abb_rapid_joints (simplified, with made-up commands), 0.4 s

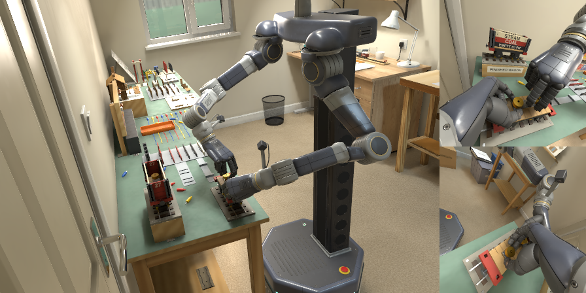R joints -4 64 -73 57 93 -71 -66, 425 149 96, 0 0 -100, -47 88 0, 29, tips 15 25 124, 24 69 125, 6 69 125, -10 41 66, -21 39 59. L joints 106 37 -103 96 90 -52 -6, 428 216 81, 2 -78 -63, -100 -1 -2, 9, tips 20 -28 124, 18 -62 124, 6 -43 72, -10 -41 64, -22 -39 58. Torso joints 614. Base. Camera 692 1175 719, -22 -87 -43, -95 29 -11
T_ROB_R: MoveAbsJ [-4.3,64.1,-73.4,57.4,93.0,-71.4,-65.9], v10, fine, tool0;
T_ROB_R: g_MoveTo 29.4;
T_ROB_R: Set_thumb [15.0,24.6,124.2];
T_ROB_R: Set_index [24.0,69.2,125.2];
T_ROB_R: Set_middle [6.1,68.8,125.0];
T_ROB_R: Set_ring [-9.9,40.6,65.6];
T_ROB_R: Set_little [-21.4,39.2,59.4];
T_ROB_L: MoveAbsJ [106.5,36.8,-102.7,95.7,90.2,-52.3,-5.6], v10, fine, tool0;
T_ROB_L: g_MoveTo 9.3;
T_ROB_L: Set_thumb [19.8,-28.3,123.9];
T_ROB_L: Set_index [17.5,-61.8,123.8];
T_ROB_L: Set_middle [6.2,-43.4,72.1];
T_ROB_L: Set_ring [-10.4,-40.9,63.9];
T_ROB_L: Set_little [-21.7,-39.3,58.1];
Set_torso [614.2];
Set_base [0.0,0.0,0.0];

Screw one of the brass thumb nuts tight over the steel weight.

T_ROB_R: MoveAbsJ [-4.4,64.2,-73.3,57.1,93.1,-71.5,-65.9], v10, fine, tool0;
T_ROB_R: g_MoveTo 18.4;
T_ROB_R: Set_thumb [15.1,30.5,124.2];
T_ROB_R: Set_index [24.0,62.1,125.2];
T_ROB_R: Set_middle [6.1,62.7,125.0];
T_ROB_R: Set_ring [-10.0,40.7,65.3];
T_ROB_R: Set_little [-20.7,39.3,58.6];
T_ROB_L: MoveAbsJ [106.1,36.6,-103.4,94.6,88.9,-52.0,-5.7], v30, fine, tool0;
T_ROB_L: g_MoveTo 13.8;
T_ROB_L: Set_thumb [14.8,-26.1,124.4];
T_ROB_L: Set_index [14.8,-67.0,125.4];
T_ROB_L: Set_middle [6.2,-43.4,72.2];
T_ROB_L: Set_little [-21.4,-39.3,58.2];
Set_torso [613.3];
Set_base [0.0,-0.2,0.0];
